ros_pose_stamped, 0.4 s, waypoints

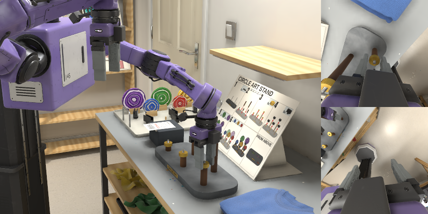R 336 -255 429, 0 0 -100, 0 -100 0, 94. L 565 -42 103, 0 0 -100, -60 -80 0, 38. Base. Camera 707 -1243 665, -22 93 -30, 97 23 0
right_pose: {position: {x: 0.3357, y: -0.2552, z: 0.4294}, orientation: {x: -1.000, y: 0.000, z: 0.000, w: 0.000}}
right_gripper: {position: 0.0940}
left_pose: {position: {x: 0.5650, y: -0.0422, z: 0.1035}, orientation: {x: 0.948, y: -0.317, z: -0.001, w: 0.001}}
left_gripper: {position: 0.0383}
base: {forward: 0.0000, left: 0.0000, turn_left: 0.000}

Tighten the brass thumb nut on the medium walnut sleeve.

right_pose: {position: {x: 0.3356, y: -0.2553, z: 0.4293}, orientation: {x: -1.000, y: 0.000, z: 0.000, w: 0.000}}
left_pose: {position: {x: 0.5645, y: -0.0419, z: 0.1040}, orientation: {x: 0.980, y: 0.199, z: 0.000, w: 0.000}}
